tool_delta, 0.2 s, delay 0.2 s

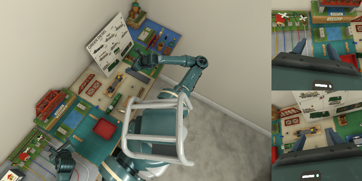R 56 854 585, -54 79 31, 49 0 87, 79. L -319 908 76, -44 76 47, 73 1 68, 70. Base. Camera 1057, 10 90 42, 99 -11 0

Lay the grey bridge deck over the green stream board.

R421546538500501500500 L500500500 B500500500
